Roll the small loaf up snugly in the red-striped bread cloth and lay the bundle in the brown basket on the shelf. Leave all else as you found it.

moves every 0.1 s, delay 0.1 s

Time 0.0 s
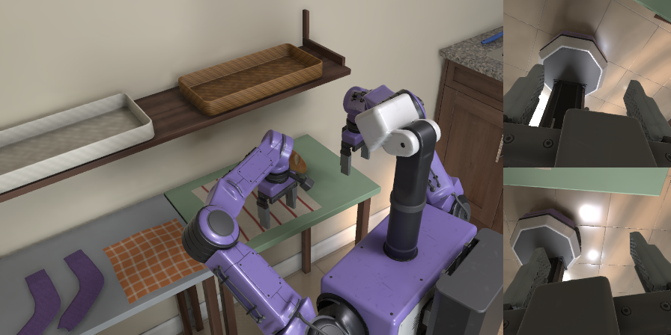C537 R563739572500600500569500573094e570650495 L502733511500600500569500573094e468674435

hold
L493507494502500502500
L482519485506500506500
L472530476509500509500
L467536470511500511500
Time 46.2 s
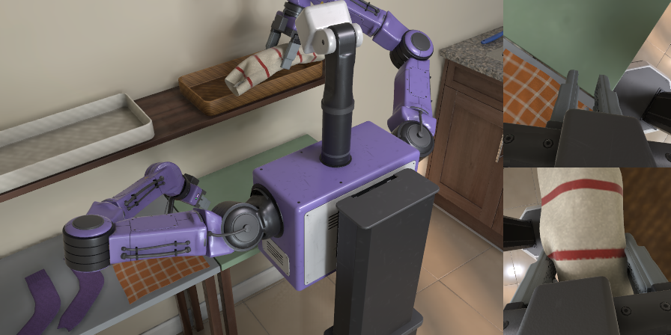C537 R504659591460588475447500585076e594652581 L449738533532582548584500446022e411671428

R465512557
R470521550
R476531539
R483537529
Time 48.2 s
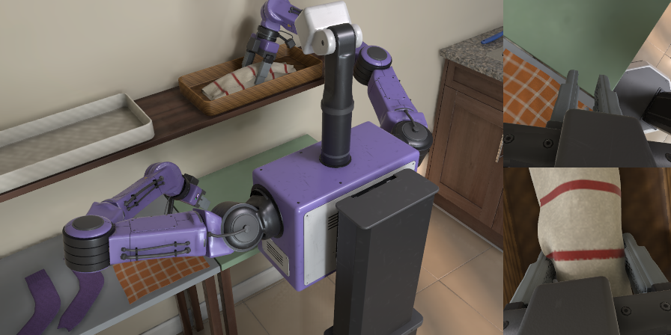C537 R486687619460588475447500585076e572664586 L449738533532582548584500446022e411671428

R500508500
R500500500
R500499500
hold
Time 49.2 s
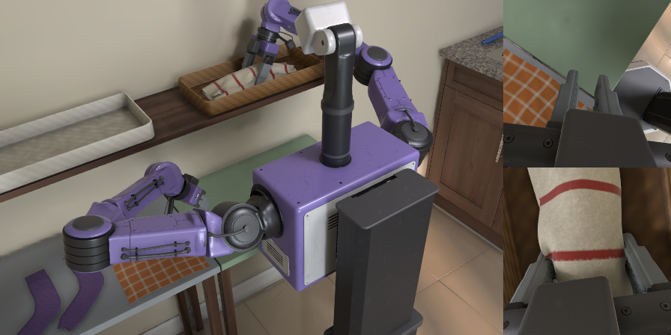C537 R486687619461588475447500585081e572664586 L449738533532582548584500446022e411671428

hold
R501498501
R504486503
R508473505
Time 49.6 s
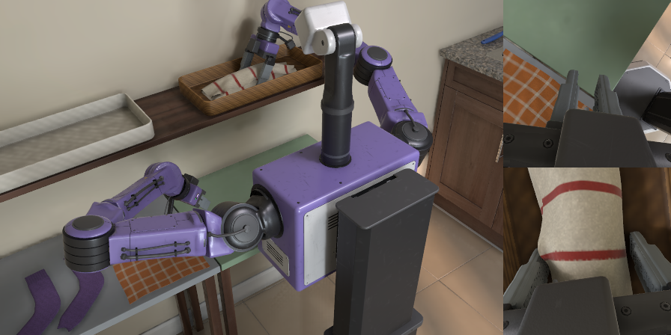C537 R486687619461588475447500585094e572664586 L449738533532582548584500446022e411671428

R511461506
R513456506
R518456504500502500500
R526460501501505499500
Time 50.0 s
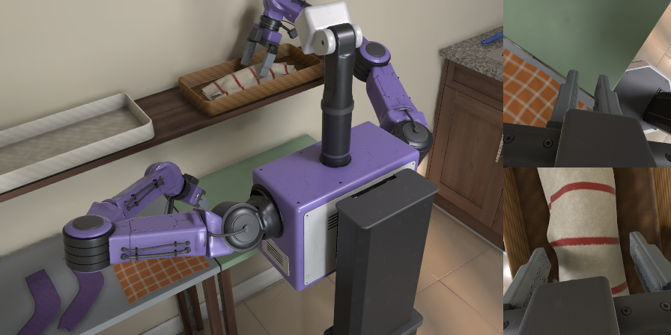C537 R489677621461588475447500585094e570659584 L449738533532582548584500446022e411671428

R538467496501510497500e535487498
R550475490502515496500
R559480486502518495500
R563484483502520494500
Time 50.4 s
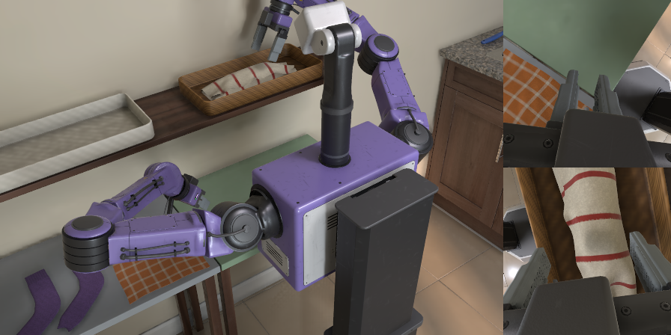C537 R499666621460589479455500589094e578654583 L449738533532582548584499446022e411671428

R564485482501520494500
R564486481501520494500
R564486482501520494500e556500482
R561487483501519494500e548502482
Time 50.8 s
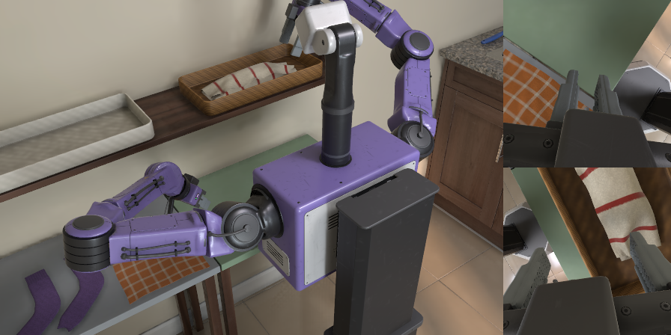C537 R519661616462592490475500597094e599652580 L449738533532582548584499446022e411671428

R546491487500514496500
hold
hold
R502500499500501499500
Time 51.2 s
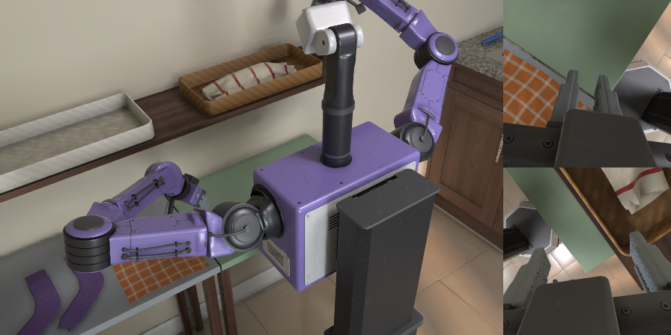C537 R535657612465594497492500600094e612653576 L449738533532582548584500446022e411671428

R500500500500501499500
hold
hold
hold
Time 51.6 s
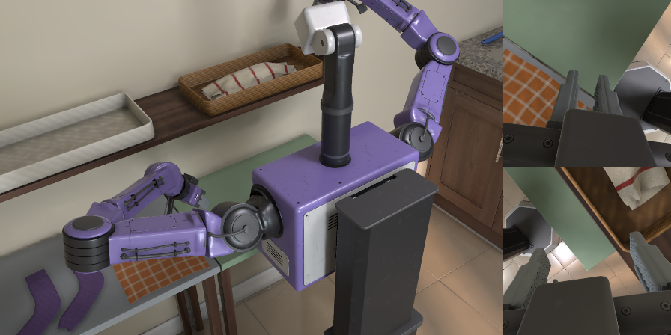C537 R535657611466594498493500600094e612653575 L449738533532582548584499446022e411671428

hold
hold
hold
hold
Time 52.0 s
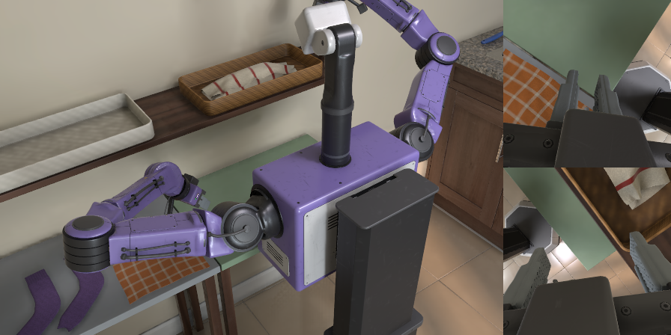C537 R535657611466594498493500600094e612653575 L449738533532582548584500446022e411671428

hold
hold
hold
hold
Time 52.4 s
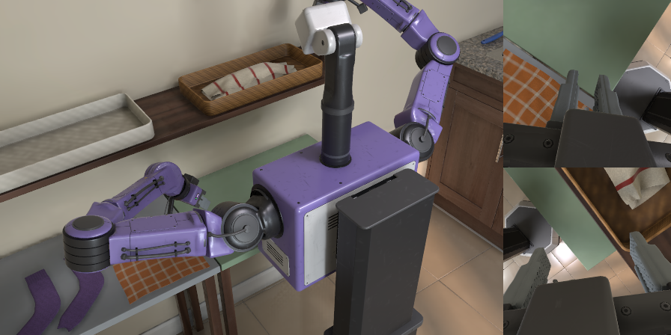C537 R535657611466594498493500600094e612653575 L449738533532582548584500446022e411671428

hold
hold
hold
hold
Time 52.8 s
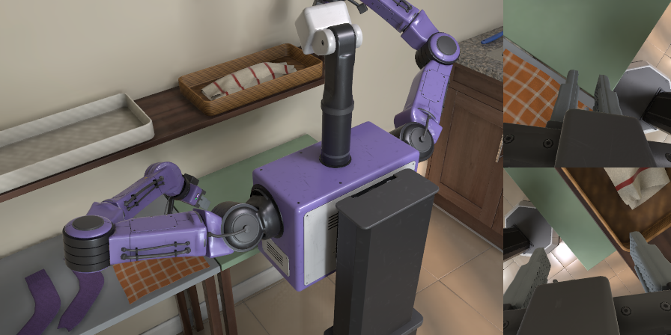C537 R535657611466594498493500600094e612653575 L449738533532582548584500446022e411671428

done
